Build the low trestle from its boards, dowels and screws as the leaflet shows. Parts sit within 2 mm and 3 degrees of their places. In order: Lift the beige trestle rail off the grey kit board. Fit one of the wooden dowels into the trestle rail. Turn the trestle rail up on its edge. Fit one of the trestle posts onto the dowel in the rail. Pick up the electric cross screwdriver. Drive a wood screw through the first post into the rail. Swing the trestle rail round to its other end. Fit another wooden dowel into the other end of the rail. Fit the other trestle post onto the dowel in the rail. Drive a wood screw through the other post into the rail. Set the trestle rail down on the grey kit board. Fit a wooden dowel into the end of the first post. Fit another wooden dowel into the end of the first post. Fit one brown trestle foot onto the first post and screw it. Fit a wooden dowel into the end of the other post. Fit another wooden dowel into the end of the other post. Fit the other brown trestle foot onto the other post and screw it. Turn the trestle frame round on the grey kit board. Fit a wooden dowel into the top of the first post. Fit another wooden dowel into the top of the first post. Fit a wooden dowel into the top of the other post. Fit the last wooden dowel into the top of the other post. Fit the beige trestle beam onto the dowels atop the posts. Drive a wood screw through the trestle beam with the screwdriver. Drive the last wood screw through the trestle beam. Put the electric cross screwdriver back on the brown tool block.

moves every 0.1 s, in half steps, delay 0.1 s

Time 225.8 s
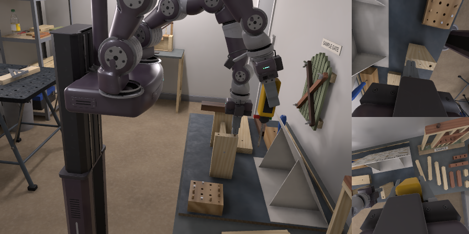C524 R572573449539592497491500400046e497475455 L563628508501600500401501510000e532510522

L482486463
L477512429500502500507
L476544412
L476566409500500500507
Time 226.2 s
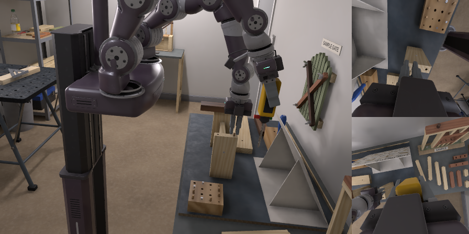C524 R572573449539592497491500400046e496475455 L560626501500600500401500511011e530509518

L472578414
L467582420
L460582427497502500500
L459580435
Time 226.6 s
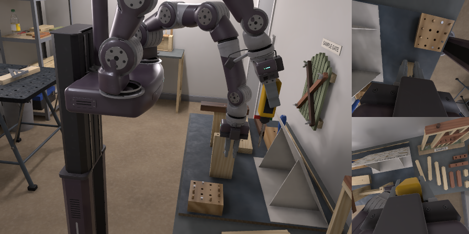C524 R573573448539592497491501400046e497475455 L555642482500600501401499511018e528525504

L461570447
L466556460498500499503
L480532477
L492512493
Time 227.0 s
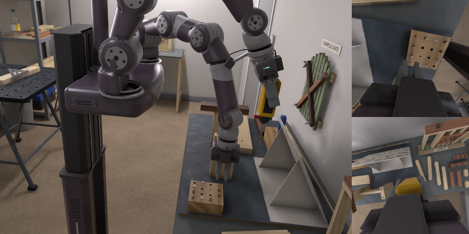C524 R572573448539592497491501400046e496475455 L548657470499600501401499511020e524540495

hold
hold
hold
hold
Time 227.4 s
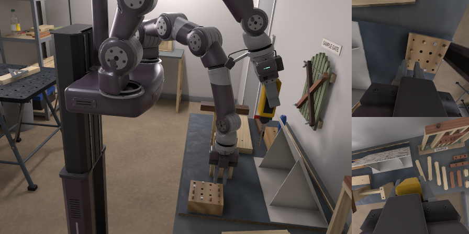C524 R573573449539592497491501400046e497475455 L547658469500600500401500511021e523541494

L500516500
L500534500498500499500
L499536502
L499526502
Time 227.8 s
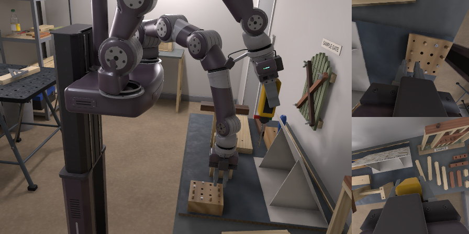C524 R572573448539592497491501400046e497475455 L547662469500600500401500511021e523545494

L497520503
L497518503
L497510503
hold
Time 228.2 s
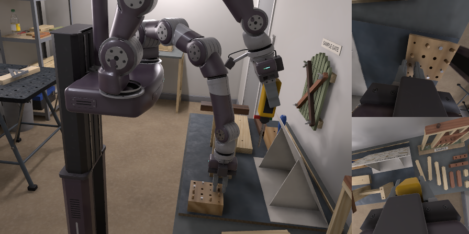C524 R572573448539592497491501400046e497475455 L547667469500600500401500511021e523550494

hold
L499498502500500500479
hold
hold
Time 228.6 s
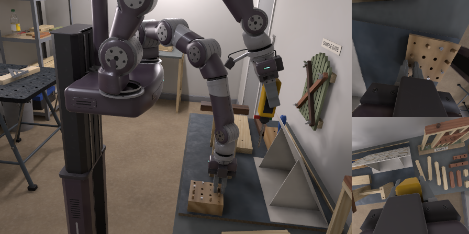C524 R572573448539592497491501400046e497475455 L547668469500600500401500511007e523550494

hold
hold
hold
L499486502
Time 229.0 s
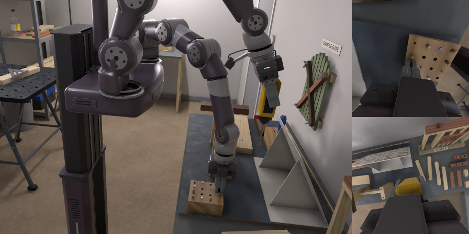C524 R572573448539592497491501400046e497475455 L547668469500600500401500511006e523550494

L499470504
L499448510
L497430519
L499412537
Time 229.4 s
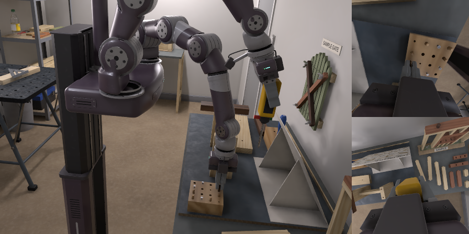C524 R573573448539592497491501400046e497475455 L547662470500600500401500511006e524545494

L501402557
L500400572
L499404579
L500410582
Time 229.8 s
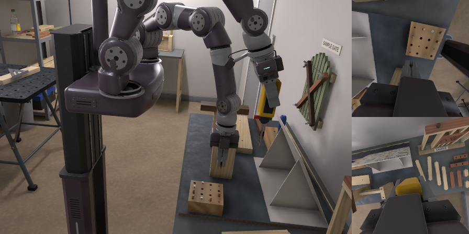C524 R572573448539592497491501400046e497475455 L547643480501600499401501511006e524524501

L500414585
L500418588502498501500
L500430588
L500458575
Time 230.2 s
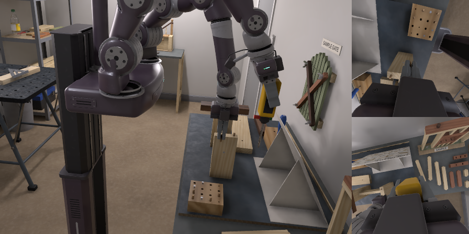C524 R572573448539592497491501400046e497475455 L547625497500600499401501511006e523505514

L499486558
L499500537
L498500520
L498498509
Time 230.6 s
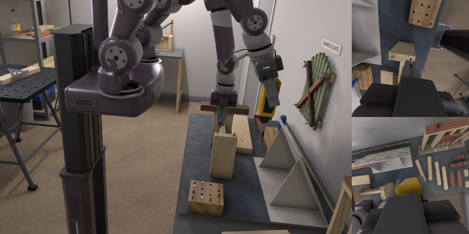C524 R572573449539592497491500400046e497475455 L547620509500600499401500511006e523500523

hold
hold
L495518503
L493536502501500498500
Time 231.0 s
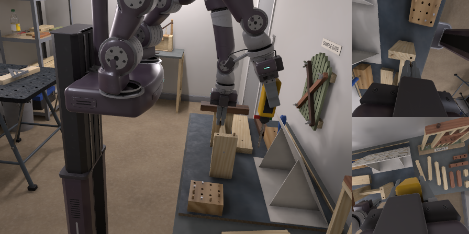C524 R572573449539592497491501400046e497475455 L547620510500600500401500511006e523499523

L494534500
L496522502
L496514502
L496512502
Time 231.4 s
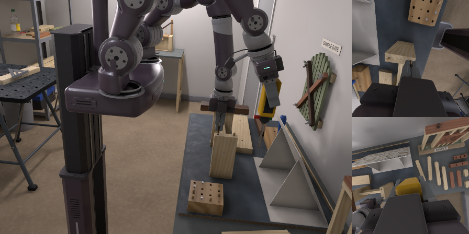C524 R573573449539592497491501400046e497475455 L547627510500600500401500511006e526504521

L497510500
L499510502
hold
L496506502
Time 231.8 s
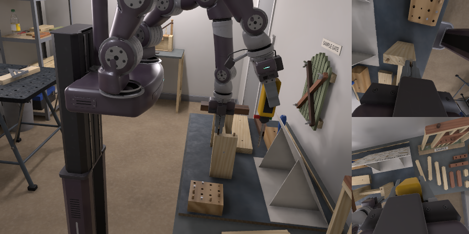C524 R572573449539592497491500400046e497475455 L547629510501600500401501511006e527506521

hold
hold
L496502502
L496500502500500500510
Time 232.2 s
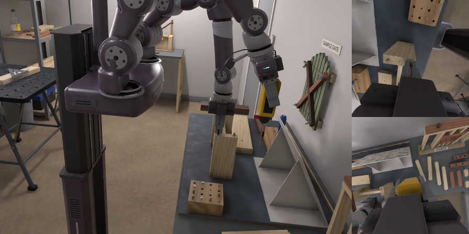C524 R572573449539592497491500400046e497475455 L547629510501600500401501511006e527506521

L496500502500500500508
hold
hold
L499494502
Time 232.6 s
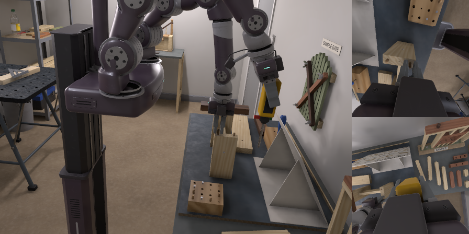C524 R573573449539592497491501400046e497475455 L547629510500600500401500511014e527506521

L497480503
L497468503
L499474502
L499488502
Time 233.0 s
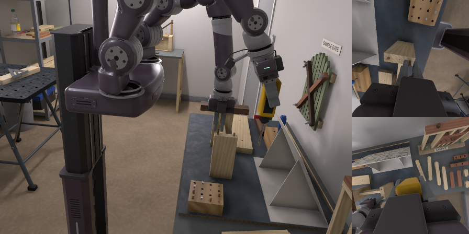C524 R572573449539592497491501400046e497475455 L547626510501600500401501511014e525504521

hold
hold
L499498502500500500486
hold
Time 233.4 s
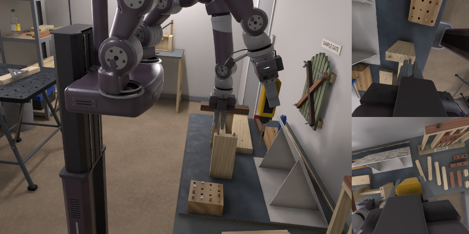C524 R572573449539592497491501400046e497475455 L547624510500600500401500511014e525503522

L496498502
hold
L497500503
L499506502
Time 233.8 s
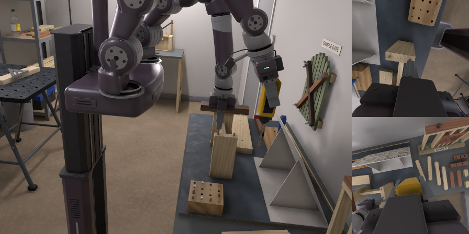C524 R572573449539592497491501400046e497475455 L547624510500600500401500511000e525502522

L499514502
L497516500
L496518502
L496524502
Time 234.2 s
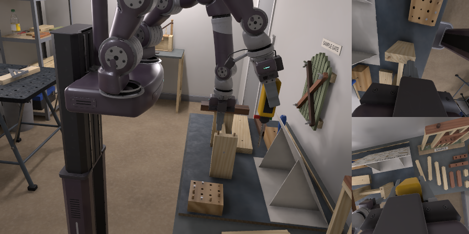C524 R572573449539592497491501400046e497475455 L547626510501600500401501511000e526504521

L496528502
L496532502
L496534502
hold
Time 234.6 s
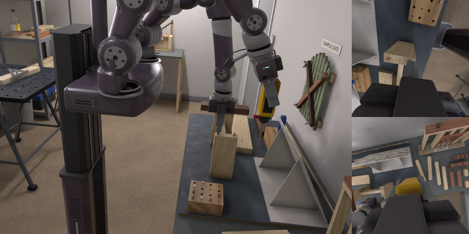C524 R572573449539592497491500400046e497475455 L547628510501600500401501511000e527506521

L502500501500500500510
L502500501500500500505
hold
hold
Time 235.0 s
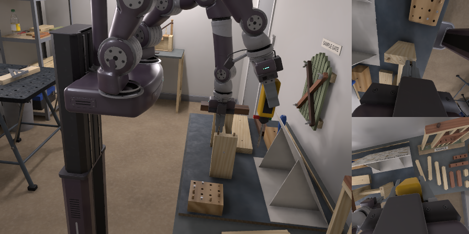C524 R572573449539592497491501400046e497476455 L547628510501600500401501511000e526506521

hold
L493480502499500502500
L489458509500498503500
L482432532499492502500
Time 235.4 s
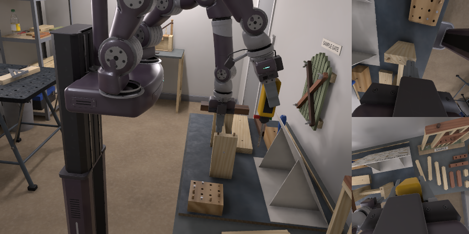C524 R572573449539592497491500400046e497475455 L547627510501600500401501511000e526504521

L470422561500484500509
L459438592500478500500
L453464613502472501509
L453486623502468501500
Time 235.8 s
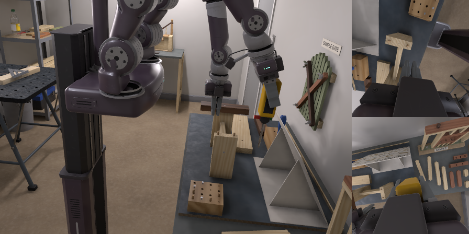C524 R572573448539592497491501400046e497475455 L541613522501600499400501500008e518491532

L453500626502468501508
L453510626502468501500
L453516626502468501509
Re500498500 L451522625502470501500e485518596
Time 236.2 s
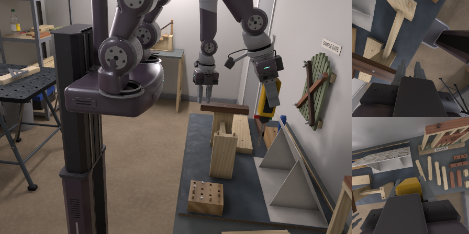C524 R573573449539592497491501400046e497475455 L532613547500600499402500478025e517488549

Re500496500 L451524625500470500508e465526594
Re504498498 L451528625501470498500e452532591
Re503498500 L451532625501468498509e456536589
L450536624502468501500e469536593
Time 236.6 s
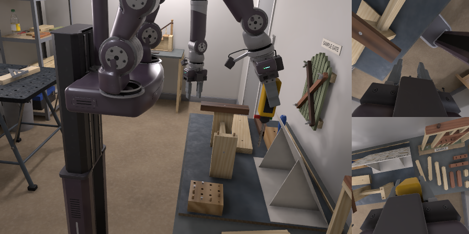C524 R572573449539592497491501400046e497475455 L523618573500600499410500457042e510493568

Re497502500 L453536623503470500508e473538594
L452540621503470500500
L452540621503470500507
L451542619502470501500
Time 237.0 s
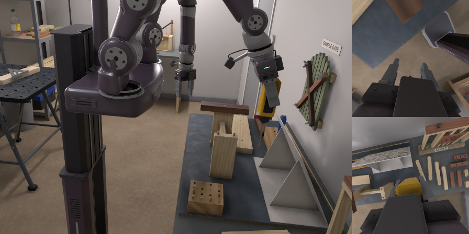C524 R573573449539592497491501400046e497475455 L513625598501600499422500438059e503501587

L452544618503470503500
L453546616504470501500
L455548618504470501500
L456550616503470500500
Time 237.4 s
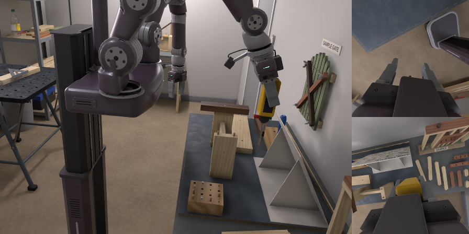C524 R572573449539592497491500400046e497475455 L504635622500600499437499423066e496511605

L456554613502470501503
L457556609502472501500
L461558602504474501500
L466558584504478501500
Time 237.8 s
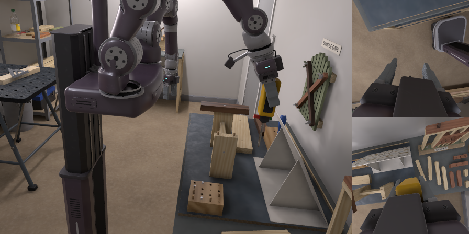C524 R572573449539592497491500400046e497475455 L495646646500600498454498411069e488527618

L474554563503482500500
L485534535
hold
hold
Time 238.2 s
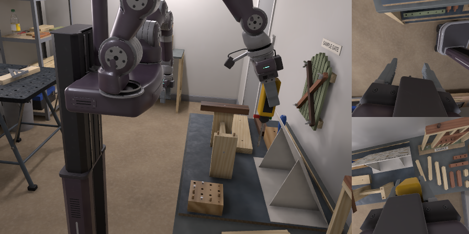C524 R572573449539592497491500400046e497475455 L490657660500600499466499406069e484541624

hold
hold
hold
hold
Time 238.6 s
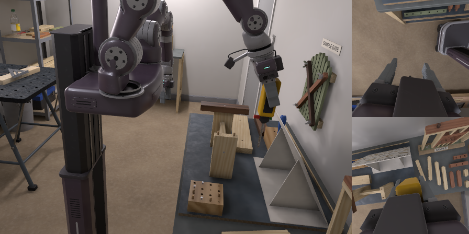C524 R572573449539592497491500400046e497475455 L490657660500600500466500406069e484541624

hold
hold
hold
B499501498
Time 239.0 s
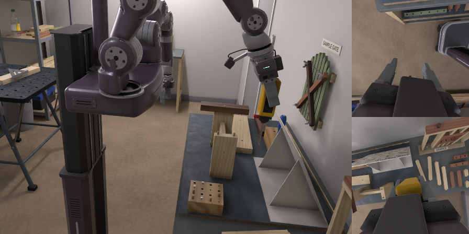C524 R572573449539592497491500400046e497475455 L490657660500600500466500406069e484541624

B497504493
B493508485
B490512477
B486517469
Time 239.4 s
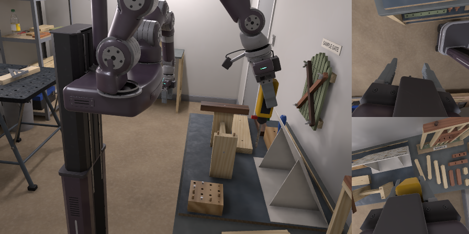C524 R569573447539592496488501401046e495475456 L493657661500600500463500407069e485541625

B483521462
B480525455
B477528448
L498498499 B474532441
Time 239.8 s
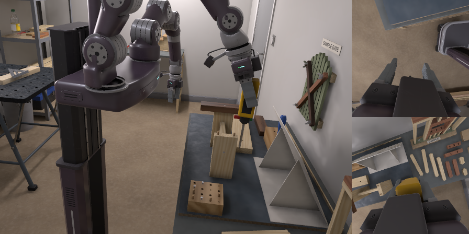C524 R555573444538592491477500403046e483475460 L504657665500600500452500412069e492541630

B472535435
B471539430
B469541426
B467543422
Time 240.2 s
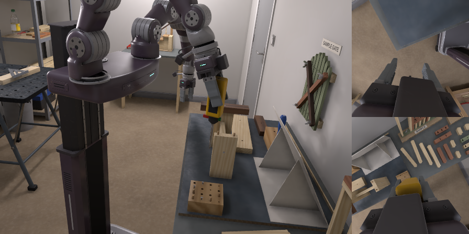C524 R531573442536592484458501409046e464475471 L524657668500600500436500423069e504541636

B466545419
B465547417
B464547415
B464548414
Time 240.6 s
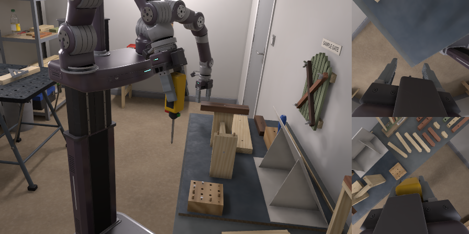C524 R501573446531592476438501422046e444475490 L549657667500600500420500440069e522541641

B464548414
B464548415
B465547416
B466546418
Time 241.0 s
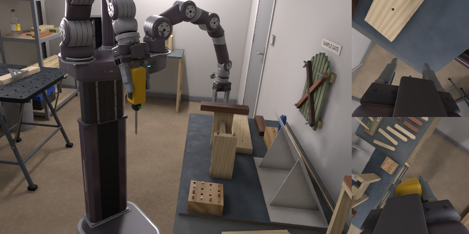C524 R473573458524592469420500440046e428475514 L574657660500600500407500462069e541541641

B467544421
B468541425
B470539430
B472536435
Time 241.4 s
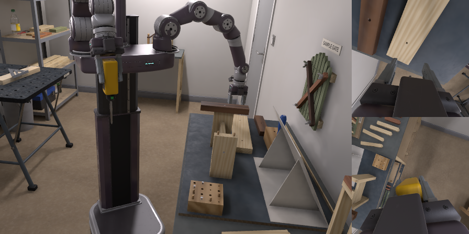C524 R450573474516592464409500459046e419475540 L594657648500600500401500484069e558541637

B475533440
B477529446
B480525453
B482521460
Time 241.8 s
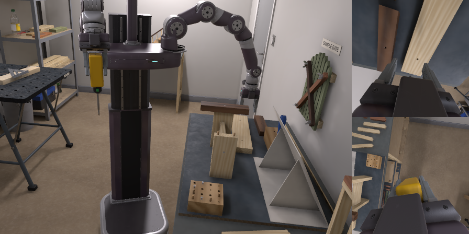C524 R436573490510592462403500475046e416475560 L608657636500600500400500501069e570541631

B486518468
B489513475
B492509483
B496504491
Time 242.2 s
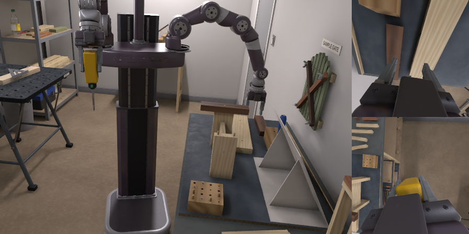C524 R429573498506592461401500484046e416475572 L614657629500600500401500510069e577541627

hold
hold
hold
hold
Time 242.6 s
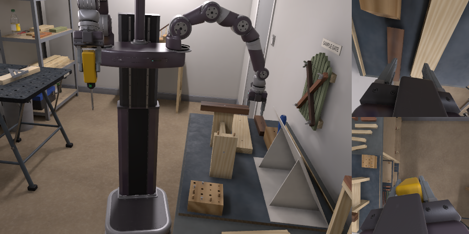C524 R428573499506592462401500485046e416475574 L614657628500600500401500511069e577541626

hold
hold
hold
hold
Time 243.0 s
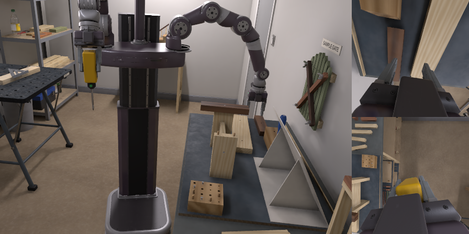C524 R429573499506592461401500485046e416475574 L614657628500600500401500511069e578541626

L502500501
L526516513500498500500
L551534524
L564542530500496500500
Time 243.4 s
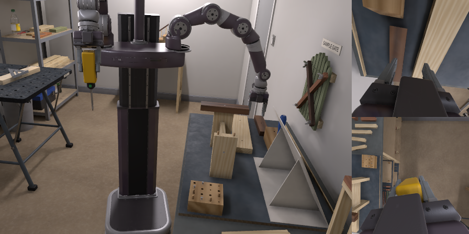C524 R428573499506592462401501485046e416475574 L618659630499600500401499510069e578544626

L563540529
L538524520500498497500
L512508508
hold
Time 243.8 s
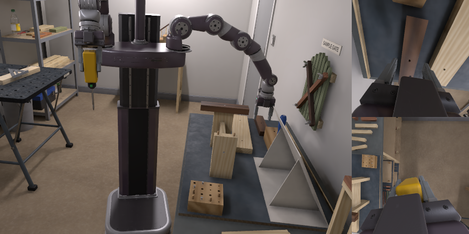C524 R429573499506592461401500485046e416475574 L629667634499600500400499509069e580560629

hold
hold
hold
L502518501
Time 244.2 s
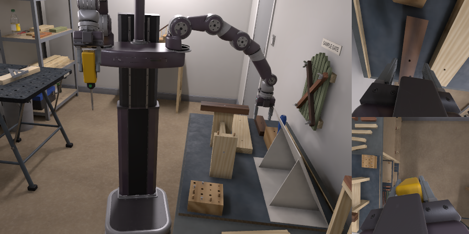C524 R428573499506592462401500485046e416475573 L628666634500600500400500509069e580560629

L502534501500498500500
L499536502
L499526502
L499520502
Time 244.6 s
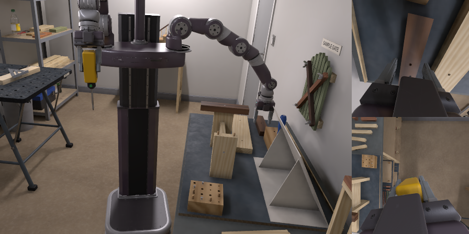C524 R428573499506592462401500485046e416475574 L629673634500600500400500508069e579567629

L497520500
L499520502
L496520502
L499512502
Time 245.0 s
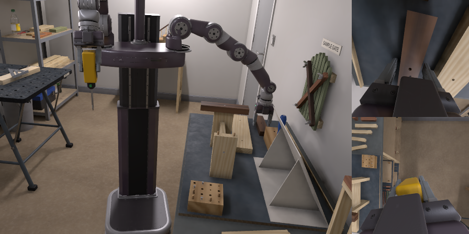C524 R428573499506592462401500485046e416475573 L629678634500600500400500508069e578573629

hold
hold
L497498500500500500460
L497498500500500500460
